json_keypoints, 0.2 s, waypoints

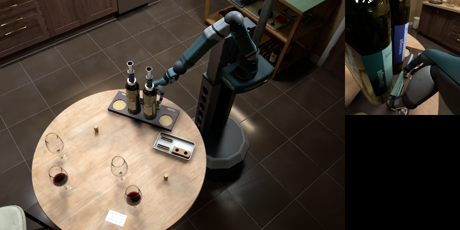R -39 -574 96, 40 -41 -82, -80 -60 -8, 37, tips 15 10 124, 15 80 126, 6 45 62. Base. Camera 893 -1102 1451, -47 34 -81, 53 85 4
{"arm": {"points": [-86.4, -525.1, 194.5, -16.2, -557.3, 98.3, -61.7, -591.6, 93.6], "thumb": [15.0, 10.0, 124.3], "index": [15.2, 79.8, 125.5], "middle": [6.3, 44.5, 62.4]}, "base": [0.0, 0.0, 0.000]}

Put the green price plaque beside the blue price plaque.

{"arm": {"points": [-87.2, -525.0, 192.5, -23.2, -561.8, 95.5, -56.8, -587.0, 92.1], "thumb": [15.9, 21.5, 123.5], "index": [16.2, 67.2, 124.3], "middle": [6.3, 44.0, 63.1]}}
